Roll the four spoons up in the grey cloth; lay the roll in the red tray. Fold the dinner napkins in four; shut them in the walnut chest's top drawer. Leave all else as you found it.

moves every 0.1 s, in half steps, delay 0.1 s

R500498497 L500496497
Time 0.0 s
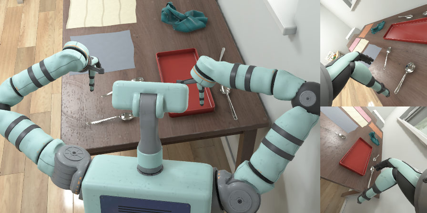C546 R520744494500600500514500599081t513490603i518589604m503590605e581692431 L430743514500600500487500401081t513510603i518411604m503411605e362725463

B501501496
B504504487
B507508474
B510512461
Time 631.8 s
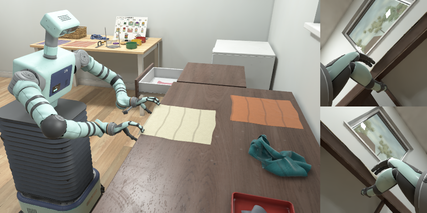C526 R476659512583552479550414487054t513505605i518571606m503572605e398621465 L493660586583552480450585512065t513500604i518422605m503422605e424647669

hold
hold
R497494501t500504500i500496500m500495500 L500494500t500494500i500506500m500505500
R498492499 L500490500499500497500
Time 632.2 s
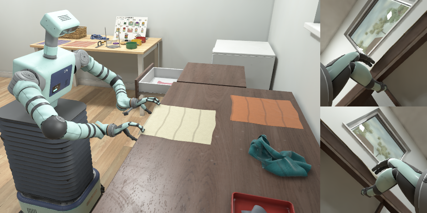C526 R476659512584550479548413488057t513505605i517574606m503574605e398622466 L493660585584550479451586512066t513500604i518422605m503422605e424648668

R500492500t500504500i500496500m500495500 L500490500i500506500m500505500
R500492500t500504500i500496500m500495500 L500492500t500495500i500506500m500505500
R500492500t500504500i500496500m500495500 L500492500t500495500i500506500m500505500
R498492499499500497500t500504500i500496500m500495500 L498492499t500495500i500505500m500505500
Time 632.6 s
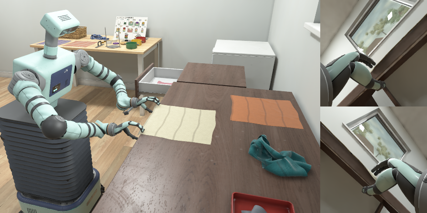C526 R476658512584550479548413488046t513510605i517569606m503567605e398622465 L494659585584549479452587512052t513493604i518430605m503428605e424648668

R498492499t500504500i500495500m500495500 L498492499t500495500i500505500m500505500
R498492499t500504500i500495500m500495500 L500490500t500495500i500505500m500505500
R499492502t500504500i500494500m500495500 L500490500t500496500i500505500m500505500
R499492502t500504500i500494500m500495500 L498492499499500497500t500496500i500505500m500505500
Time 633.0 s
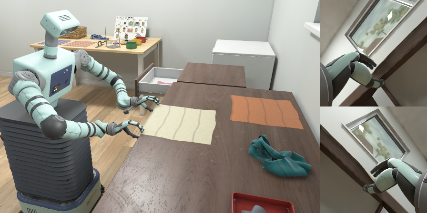C526 R476657512585549479547413488036t513514605i517563606m503561605e397621465 L494658585584549479452587512040t513488604i517436605m504434605e424647668

R500492500t500505500i500494500m500495500 L498492499t500496500i500505500m500505500e508494498
R498492499501500498500t500505500i500494500m500495500 L500492500t500496500i500504500m500505500e510494498
R498492499t500505500i500494500m500495500 L500492500t500496500i500504500m500505500
R500492500t500505500i500494500m500495500 L500492500t500496500i500504500m500505500
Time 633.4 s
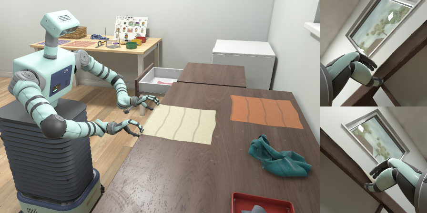C526 R476656512585549479547413488024t513519605i517556606m503555605e398621465 L494657585585548479453588512030t513483604i517441605m504440605e425646668

R500490500498500499500t500505500i500494500m500495500 L499490502t500496500i500504500m500505500
R498492499t500505500i500494500m500495500 L497492501t500496500i500504500m500505500
R497492501t500506500i500494500m500495500 L498492499t500496500i500504500m500505500
R497492501501500498500t499506500i500493500m500495500 L500492500499500497500t500496500i500504500m500505500
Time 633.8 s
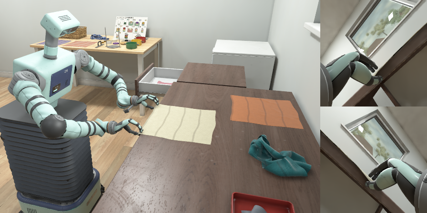C526 R477655512585548479547412489012t513525605i517549606m503549605e398620465 L494655585585548479453587512020t513479604i517446605m504446605e425646669

R500492500t499506500i500493499m500495500 L500492500t500495500i500505500m500505500
R500492500t500506500i501492498m500495500 L500492500t500495500i500505500m500505500
R498492499498500499500t500506500m500495500 L500490500t500495500i500505500m500505500
Rt500507500m500494500 Lt499495500i500505500m500505500
